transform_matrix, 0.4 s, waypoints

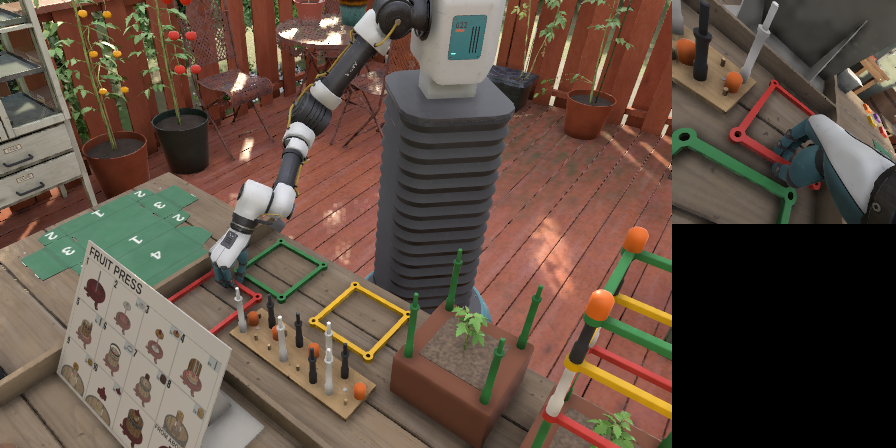R 377 -622 15, 0 0 -100, 69 -72 0, 7, tips 15 33 125, 24 54 126, 6 55 125, -10 40 63, -21 39 57. Base. Camera 1312 -477 869, -80 9 -59, 11 99 0
matrix: 0.722 0.692 0.004 0.377 0.692 -0.722 0.002 -0.622 0.004 0.001 -1.000 0.015; gripper: 0.007; thumb: 0.015 0.033 0.125; index: 0.024 0.054 0.126; middle: 0.006 0.055 0.125; ring: -0.010 0.040 0.063; little: -0.021 0.039 0.057
base: 0.000 0.000 0.000

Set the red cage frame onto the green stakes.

matrix: 0.719 0.693 0.051 0.377 0.695 -0.717 -0.049 -0.623 0.002 0.071 -0.997 0.043; gripper: 0.000; thumb: 0.017 0.051 0.118; index: 0.022 0.045 0.122; middle: 0.005 0.047 0.121; ring: -0.010 0.040 0.059; little: -0.021 0.040 0.053
base: 0.000 -0.001 0.000
